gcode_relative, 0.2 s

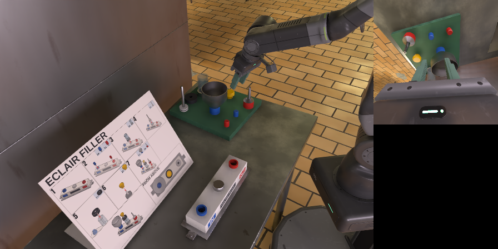R 408 -324 1038, 25 -21 -94, 77 64 6, 40. Camera 625 575 1668, -2 -74 -67, -99 8 -7

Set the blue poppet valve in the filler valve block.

G91 G1 X3.0 Y-0.1 Z-10.6 A-1.7 B1.7 C4.5 S40.4
